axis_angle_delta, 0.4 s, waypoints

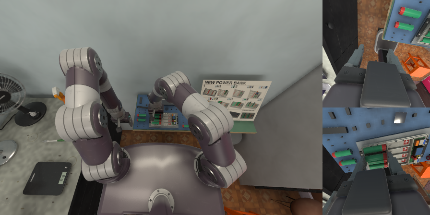R 403 48 941, -1 0 -100, 1 -100 0, 64. L 316 242 985, 0 0 -100, 0 -100 0, 70. Base. Camera 10 4 1734, 50 1 -86, 3 -100 0

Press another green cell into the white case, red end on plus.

right position: 0.0 0.0 -0.1; rotation: 0.71 -0.24 -0.66 0.5; gripper: 5.4
left position: 0.0 0.0 0.0; rotation: 0.22 -0.97 0.11 0.3
base: 0.0 0.1 0.0
